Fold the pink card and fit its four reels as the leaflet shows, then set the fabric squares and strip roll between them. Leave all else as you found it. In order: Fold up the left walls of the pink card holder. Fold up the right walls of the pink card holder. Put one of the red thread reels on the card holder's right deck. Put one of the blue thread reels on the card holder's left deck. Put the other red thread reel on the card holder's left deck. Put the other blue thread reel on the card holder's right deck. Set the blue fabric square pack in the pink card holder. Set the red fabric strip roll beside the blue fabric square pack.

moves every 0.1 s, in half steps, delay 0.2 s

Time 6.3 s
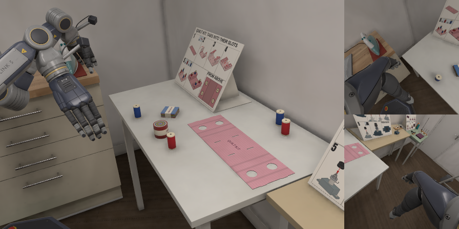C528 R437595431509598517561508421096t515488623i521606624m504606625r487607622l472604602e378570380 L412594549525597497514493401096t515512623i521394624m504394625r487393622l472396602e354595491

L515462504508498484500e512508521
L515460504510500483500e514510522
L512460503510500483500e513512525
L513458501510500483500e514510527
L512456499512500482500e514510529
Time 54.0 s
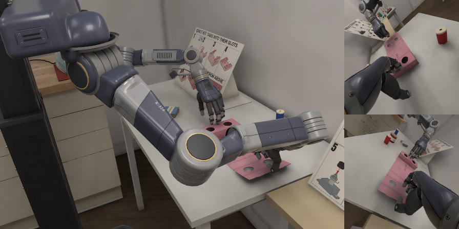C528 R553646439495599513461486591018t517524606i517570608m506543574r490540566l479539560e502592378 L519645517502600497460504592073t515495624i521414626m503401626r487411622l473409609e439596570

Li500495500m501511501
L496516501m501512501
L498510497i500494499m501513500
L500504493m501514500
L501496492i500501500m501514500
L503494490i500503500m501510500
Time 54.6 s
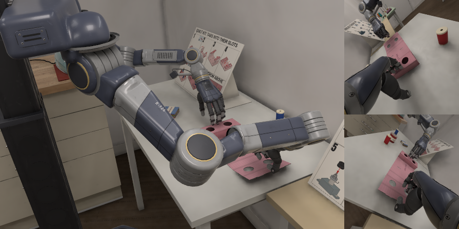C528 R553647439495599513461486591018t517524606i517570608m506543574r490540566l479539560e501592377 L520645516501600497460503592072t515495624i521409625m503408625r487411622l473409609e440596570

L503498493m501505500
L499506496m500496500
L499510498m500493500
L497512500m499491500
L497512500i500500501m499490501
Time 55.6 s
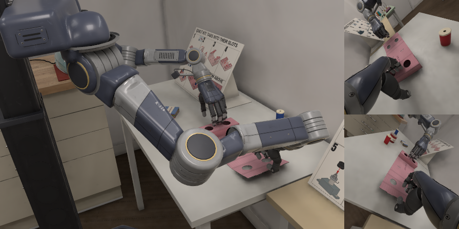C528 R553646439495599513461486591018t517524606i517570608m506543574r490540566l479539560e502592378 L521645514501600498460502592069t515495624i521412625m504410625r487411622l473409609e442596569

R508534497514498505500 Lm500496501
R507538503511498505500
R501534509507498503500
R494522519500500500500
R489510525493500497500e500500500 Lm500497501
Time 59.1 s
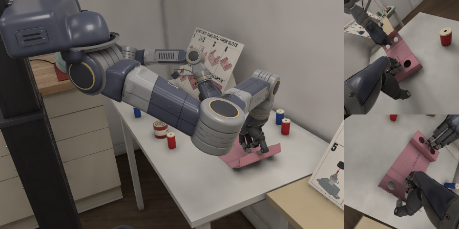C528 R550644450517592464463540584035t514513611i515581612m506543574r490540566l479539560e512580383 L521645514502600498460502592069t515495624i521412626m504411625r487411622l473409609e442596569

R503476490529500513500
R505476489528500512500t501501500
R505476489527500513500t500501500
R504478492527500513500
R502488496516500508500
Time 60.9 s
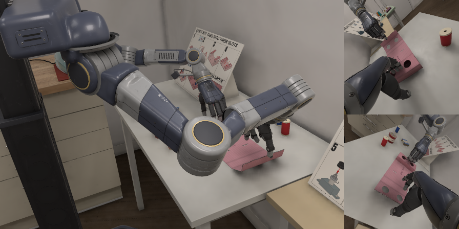C528 R551635448500600500459500591090t515491624i520603625m504589625r486581622l475563607e506586378 L521645514501600498460502592069t515495624i521412626m504412625r487411622l473409609e442596569

Rr500508499l500511495
R499502498501500502500t499508502i501500500m500496500r500499499l500501500 Lm500496502
R499514498512500506500t500505502i501498500l500499501
R500530497525500511500t500507501m500495500
R498548501532500514500i500501499m500496500r500497500l500497501 Li500501500
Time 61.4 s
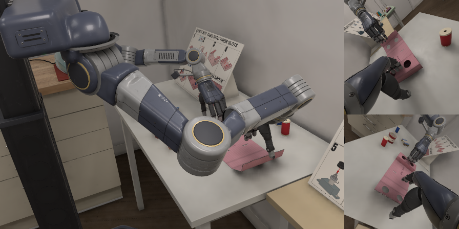C528 R551635448499600502459498591095t515491624i521600626m504603625r487603622l472602604e505587378 L521645514501600498460502592069t515495624i521411626m504411625r487411622l473409609e442596569

R495558511532500514500t500503500r500498500e488542524
R487548527525500511500i500504498m500499500e493532525 Le506494501
R482530540516500508500t500500501i500507498
R480512544511500505500t500510502i500501500m500497500
R479502542508500504500t500524502i500493501m500493500r500497500l499502499
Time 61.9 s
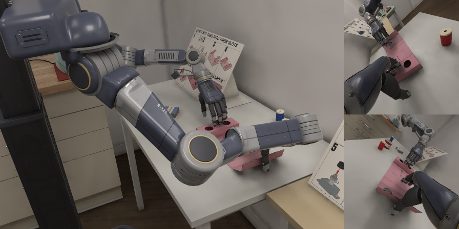C528 R549647452488595527461470587085t515496625i521595627m504598625r488599622l473595607e502597384 L521645514501600498460502592069t515495624i521412626m504411625r487411622l473409609e442595569

R479498542507500503500t501538501i500486502m500490500
R482494543506500501500t501528500m500493500r500498500
R483478534504500502500t500479497i500509497m500507500r500502500l499505498
R483462532t500474496e503494498 Li500499500
R483460534t500476494e505490496 Li500498500m499490501
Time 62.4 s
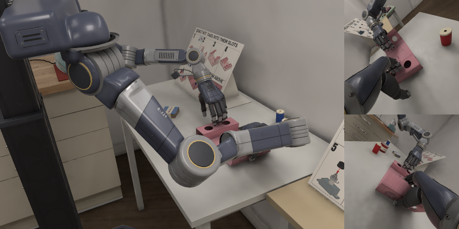C528 R544647463485593533462464585057t515515628i521584629m504589625r488596622l473594607e500601386 L521645514501600499460502592066t515495624i521413626m504416625r487411622l473409609e442595569

R483464534t500486495
R480476541 Li500498500m499490501
R480488547t500500499 Lm499490501
R478502545t500505502 Lm499489501
R481512538t500509503i500498500m500498500r500498500l501498501
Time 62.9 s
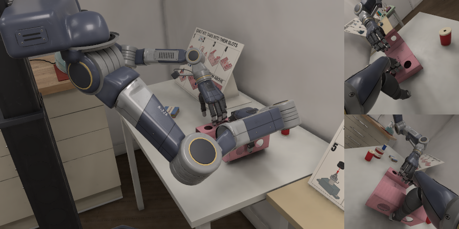C528 R539639473485593534462463585096t515483620i521598625m504598625r488598622l472599605e502600388 L521645514501600499460502592068t515495624i521412625m504414625r487411622l473409609e442595569

R497506507503500500500t500516505i500497501m500499500r500494500l501495502e501502502 Lm499488501
R513492471507500503500t500518504i500495501m500498500e498496487
R521482450510500503500t500516503i500495501m500497500e494494482 Lm499488501
R523478446510500503500t500512501i500496500
R523476446508500504500t500504500i500499500m500499500r500499500l500499501 Li501501500m499489502
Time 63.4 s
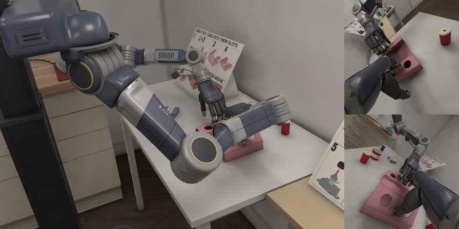C528 R539637474484591537463460583077t515502625i521593626m504596625r488592622l473594607e501600387 L521645515501600498460502592070t515495624i521410625m504412625r487411622l473409609e442595569

R525476445509500506500t500501500m500499500r500498500l500498501 L496512498
R525478445509500506500t500502500i500498500m500498500r500497500l500497501 Li501502500
R523480446508500504500t500504500i500497500e505484486
R521484450503500500500t500505500i500497500m500498500 Li499501500
R519488454497500500500t500497499i500499499m500495500r500495500l499498500
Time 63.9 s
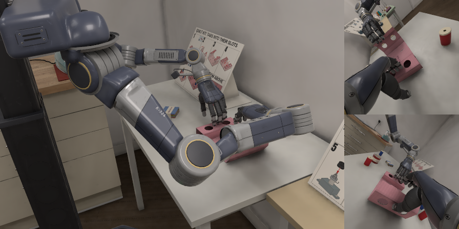C528 R545631461480588544465452580069t515508626i521590626m504593625r488590622l473590609e501597383 L521645515501600499460502592069t515495624i522411625m504411625r487411622l473409609e442595569

R514492465496500498500t500497499l499499500
R510496476t500499499i500498499m500495500r500497500 Lm500489501
R507498485497500500500i500498500m500499500
R503500493t501517499i500490500m500495500
Rt500503500i500497500m500499500
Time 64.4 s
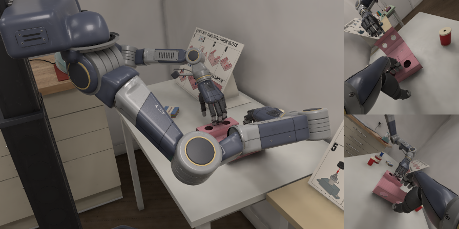C528 R549629451481588544464453580064t515508625i521587625m504587625r488585622l473584611e502595381 L521645515501600499460502592069t515495624i521412625m504411625r487411622l473409609e442595569

Rt499497500m500498500
Rt499492500i500503500 Lm499490501
hold
R500500497
R505512489
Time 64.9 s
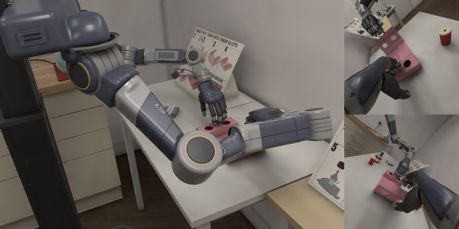C528 R549629450481588543464453581059t515510624i521584625m504585625r488585622l473584611e502595381 L521645515501600499460502592069t515495624i521411625m504411625r487411622l473409609e442595569

R508524480 Li501500500m500490502
R503526488
R498520501 Lm500491502
R492512516
R487504527e498504501 Li499500500
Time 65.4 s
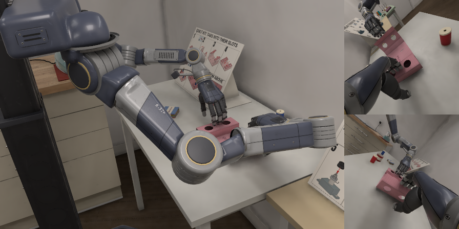C528 R551633448481588543464453581060t515509624i521584625m504585625r488585622l473584611e502596382 L521645515501600499460502592069t515495624i522411625m504411625r487411622l473409609e442595569

R483502534e497504502
R484504539e495510506
R482512540e495514511 Lm499491501
R482518537e497514512
R483522534e495514514
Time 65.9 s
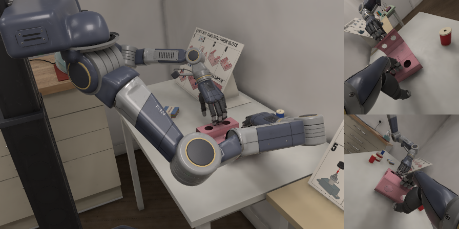C528 R547635456481588543464453581060t515509624i521584625m504585625r488585622l473584611e501598383 L521645515501600499460502592069t515495624i521411625m504411626r487411622l473409609e442595570

R485524533e496514515
R485526531e498512514
R488528528496502498500m500498500
R489526525491500494500m499497500
R489520523485500493500 Lm500492501
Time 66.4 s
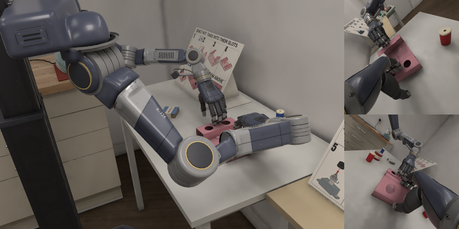C528 R543641466481589543464453581061t515509624i521585625m504586625r488585622l473584611e500601387 L521645515501600499460502592069t515495624i521411625m504411625r487411622l473409609e442595569

R493514517477502489500
R495510514472502488500i501499500
R497504507481500491500
R498502501m500498499
R499502498499500498500i500499500
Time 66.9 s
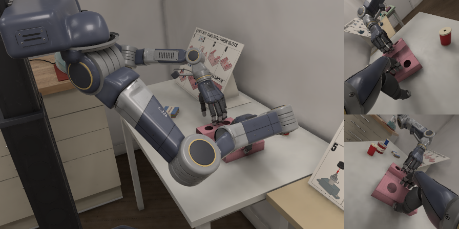C528 R541646470489596525462472588060t515509624i521585625m503584625r488585622l473584611e502600387 L521645515501600499460502592069t515495624i521411625m504411625r487411622l473409609e442595569

Li501500500
Rm501498500 Lm500493501
R500502500494500499500 Lm500493502
R497506502483500493500i499499500e516480498
R496510505472500488500m500499500
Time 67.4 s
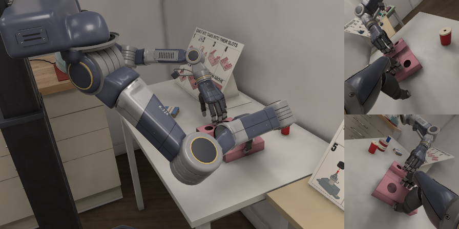C528 R541646470490597524461474589060t515509624i521585625m504584625r488585622l473584611e502599387 L521645515501600499460502592070t515495624i521411625m504410625r487411622l473409609e442595569

R498512504468500486500
R498512504471500487500 Li499500500
R497508502479500491500
R498504501488500494500t500502500i500498500r500494500l499501499 Lm499493501
R499504498492500496500t501509500i500496500m500498500l499497499 Lm499494501
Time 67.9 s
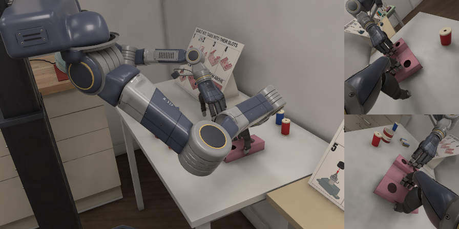C528 R541649471500600499460501592060t515509624i521584625m504584625r488585622l473584611e508592388 L521645515501600499460502592069t515495624i521411625m504411625r487411622l473409609e442595569

R499504498493500497500r500495500
R500506500493500497500r500499500
R500506500493500497500t500510499i500496500
R499506498493500497500t500512499i500495500
Rt500513499m500497500 Li501500500m500494502
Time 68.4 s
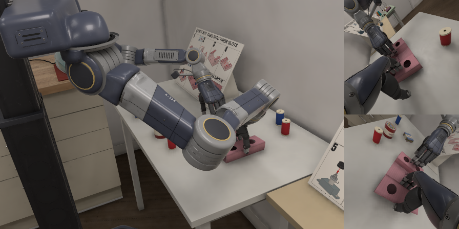C528 R541649471504600493460508591060t515509625i521583625m504584624r488581622l472581610e510591389 L521645514501600499460502592069t515495624i521411625m504411625r487411622l473409609e442595569

hold
Rt500515499i500494500m500496500
Rt500517498i500493500m500495500
R500502497t501518498r500498500
R501498494t501519498i500492500
R501498494t501519498i500491500m500494500
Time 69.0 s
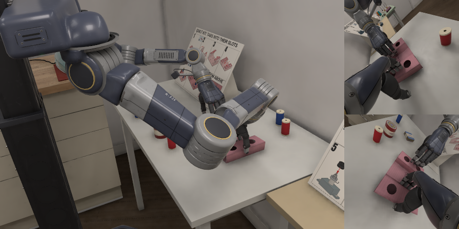C528 R541649471504600492460509591060t515510624i521584625m504585625r488582622l472581610e510591389 L521645514501600499460502592069t515495624i522411625m504411625r487411622l473409609e442595569

R501498494t501520498i500489500m500493500
Lm500494501
Rt500521497i500487499m500491499
Rt500522497
Rt500523496i500486499r500496500 Lm500496501
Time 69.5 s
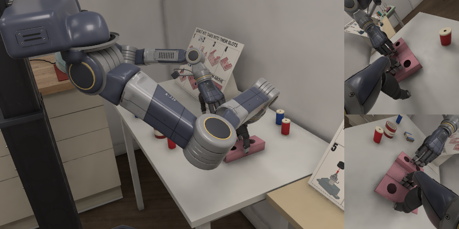C528 R541648470504600492460509591059t515511625i521584625m504585625r488582622l472581610e509591389 L521645514501600499460502592070t515495624i522411625m504410625r487411622l473409609e442595569

R502500499497500500500t501524496i500486499 Li499500500m500496502
R502500499501500502500t501526496i500485499m500490499
R500500497504502502500t501527495 Lm500497502
R499498498504502502500r500496499
R500498500503500500500t500524496i500486499m500492499e502496499
Rt500521496i500489499m500494499
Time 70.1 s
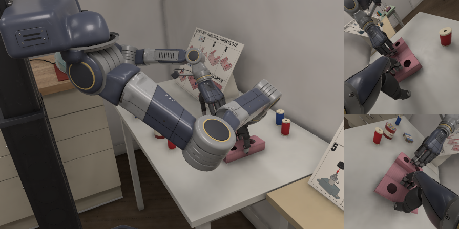C528 R541649470502600495460505592056t515512625i521583625m504584625r488582622l472581610e508592388 L521645514501600498460502592070t515495624i521411625m504410625r487411622l473409609e442595569

R498498501t500515498i500493500m500497500r500498500 Lm500497501
Rt499510499i500496500m500499500
Rt499506500i500498500r500499500
Rt499503500i500499500m500500499
R498502501t499503500r500498500
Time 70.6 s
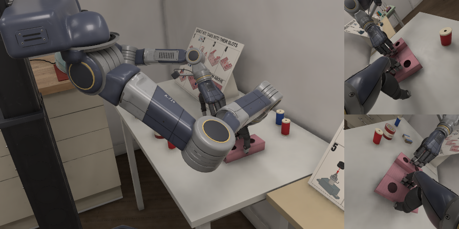C528 R541649470502600496460504592054t515513625i521582626m504582625r488582621l472581610e509591388 L521645514501600499460502592070t515495624i521411625m504411625r487411622l473409609e442595569

R500504500t500507499i500497500m500499500 Li501500500m500498502
R500504500t500513498i500494499m500497500
R500504500t500511499i500495500
R498500501t500503500i500499500m500499500r500499500
R498498501t500498500i500501500m500501499r500501500l500501500 L496510501
R500498500t500497500i500503500m500503500r500503500l500503500 L496496501
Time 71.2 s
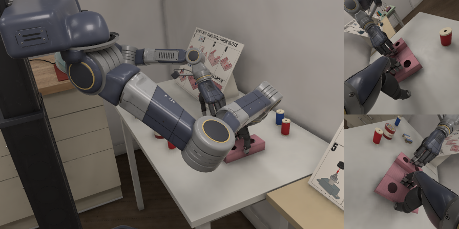C528 R541649470502600496460504592056t515512624i521582626m504582625r488582621l472581610e509592388 L521645514501600499460502592069t515495624i522411625m504411625r487411622l473409609e442595569

R499492498t500496500i500504500m500504500r500504500l500504500 L496478501
R497468500t500495500i500505500m500505500r500506500l500505500 L498464497m501500500
R497446500m500503500r500505500l500506499 L498458497m500502499
R497438500l500505499e514470495 L497458500
R497440500i500501500e514470495 L497462500m500502499
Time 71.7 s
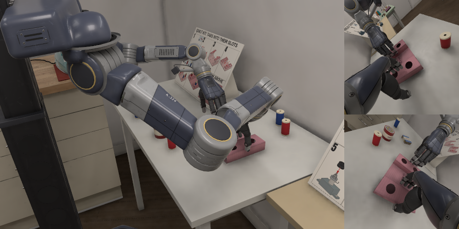C528 R541643470502600496460505592067t515506624i521587626m504588625r487588621l472587609e509589387 L521638514500600500460500592070t515495624i522411625m504410626r487411622l473409609e443592571

R497452500e510478497 L498470501m500501499
R497466500 L497478500
R500480500m500501501l501500500 L498486501
hold
hold
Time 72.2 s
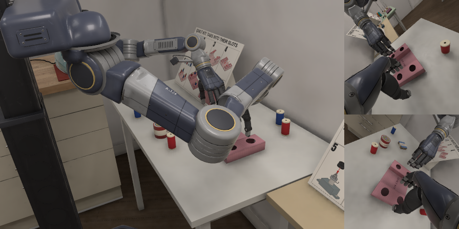C528 R541631470502600496460504592068t515505624i521588626m504588625r487589621l472591609e512584386 L521631514500600500460500592069t515495624i522411625m504411625r487411622l473409609e444589572

R497500500
hold
hold
R494500499
hold
R497498500
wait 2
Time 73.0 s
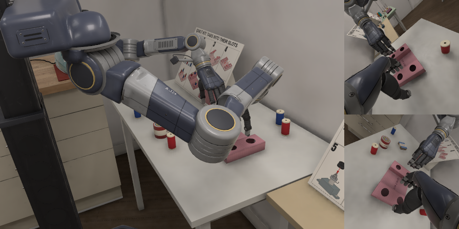C528 R541631470502600496460505592069t515505624i521588626m504589626r487589621l473591609e511584386 L521631514500600500460500592069t515495624i522411625m504411625r487411622l473409609e444589572

hold
Rt500498500i500503500m500501499r500498500
Rt500492500i501509500m501506500r500480495l501491502
Rt500487499i502511500m502512500r501460479l504465497
Rt500486498i502511499m502515500r502457455l507449475
Rt500490499i501508499r502474453l505462455
Ri501506499l502485459
Rl499501478
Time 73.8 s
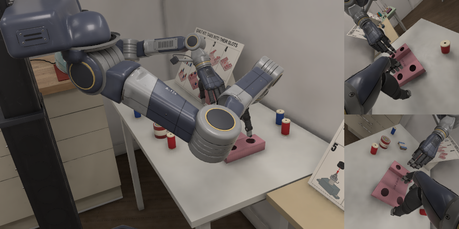C528 R541631470502600496460505592096t515491623i523602625m506603626r489543587l479543594e511584386 L521631514500600500460500592069t515495624i522411625m504411625r487411622l473409609e444589572

Rm500501500r500500497l500501494
R501496502t500509501i500495501m500495500l501501496
R511480509503504493500t500517502i500487501m500488500
R524466517502510486500t500515501m500488500
R531476522505516479500t500512500i500493499m500488500l500500499
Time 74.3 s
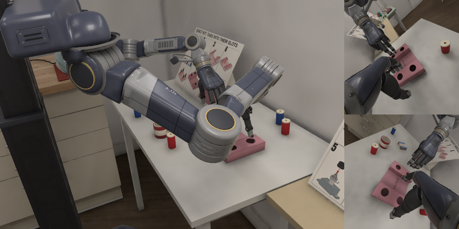C528 R541630470502600496460505592094t515493624i524601626m506603625r490540567l479539561e512583386 L521631514500600500460500592069t515495624i522411625m504411625r487411622l473409609e444589572

R533490525508520474500t500510500i500492499m500488500e499496496
R537498528509522471500t500506500i500490500m500489500
R541498530509520471500t500505500i500499500m500499500r500500499
R541500530509520471500t501515498i500497500m500496499r500500497l501500498
R541502530508522470500t500502500m500498500r501500500l501500500
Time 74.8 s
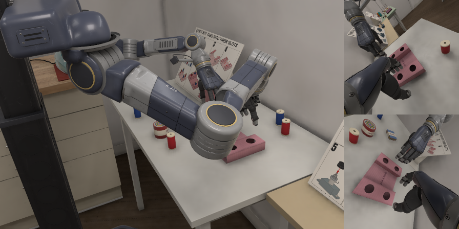C528 R552626477524597500478506597058t515511625i524584626m506583625r490540567l478539560e512582386 L521631514500600500460500592069t515495624i522411625m504411625r487411622l473409609e444589572

R540504528508522470500t500510499i500491499m500491499r500501498l500500499
R539506526509520471500t499493501i500498500m500499501r500500501l500500501e502510513
R543510528508516477500m500501500
R551516530506510484500
R560526528501506492500
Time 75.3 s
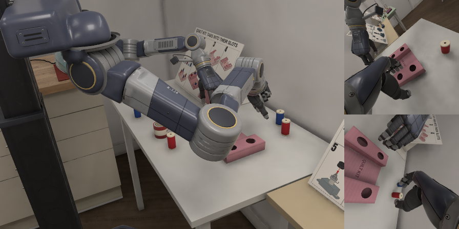C528 R565627485548588500498502600047t515517624i524580625m506579625r490540565l479539559e513585389 L521631514500600500460500592069t515495624i522411625m504411625r487411622l473409609e444589572

R563532526
R552528521
R537520513
R518510504
R506502501
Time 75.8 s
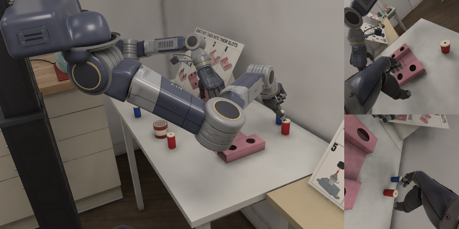C528 R581634492552585498502501600054t514513625i524581626m506581625r490540566l479539559e516586401 L521631514500600500460500592069t515495624i522411625m504411625r487411622l473409609e444589572

hold
hold
R497504500t501501500i500499500
R504520502t501503500m500499500
R511536502t501512498i500494499m500495499r500500499l500500499e500508517
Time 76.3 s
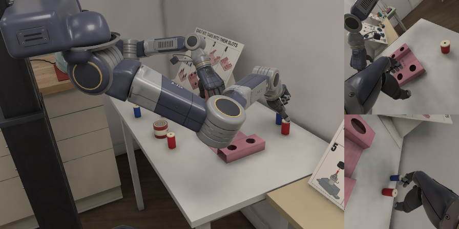C528 R583636493553585499502500600054t515513625i524581626m506581625r490540566l479539559e516586401 L521631514500600500460500592069t515495624i522411625m504411625r487411622l473409609e444589572

R508536501t500502499i500499499m500499500r500501500l501500500e499508516
R503526500t500511498i500493499m500494499r500500499l500500499e498508511
R500512500t500497501i500499501m500499501r500500501l500500501
R499504498t500497501
hold
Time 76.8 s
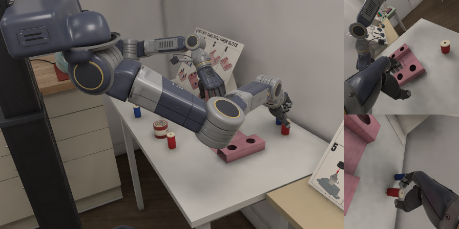C528 R585643493553585498502501600038t515523623i524575625m506576624r490540565l478539559e516589404 L521631514500600500460500592069t515495624i522411625m504411625r487411622l473409609e444589572

hold
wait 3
R497496500
hold
hold
hold
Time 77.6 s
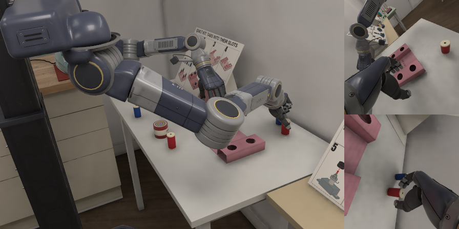C528 R585643493553585499502500600044t515517625i524576626m506577625r490540566l478539560e516589404 L521631514500600500460500592069t515495624i522411625m504411625r487411622l473409609e444589572

Rt500509500i500490500m500491500
Rt500512500i500487500m500488500
Rt500512500i500491500m500488500
Rt500504500i500494500m500494500
Rt500502499i500496499m500499499
Rt501508497i499494498m500498498r500500498l501500498
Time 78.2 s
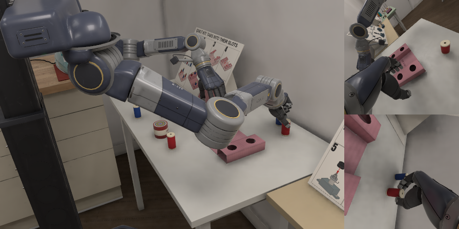C528 R585643493553585499502500600024t515527625i524566626m506566626r490540566l478539560e516589404 L521631514500600500460500592069t515495624i522411625m504411625r487411622l473409609e444589572

Rt501514496i499493498m500496498r500500497
Rt502515496i499492498m500495498r500500497l501500497
Rm500494498r500500497
Ri499491497r500500497l501500497
Rr500500497
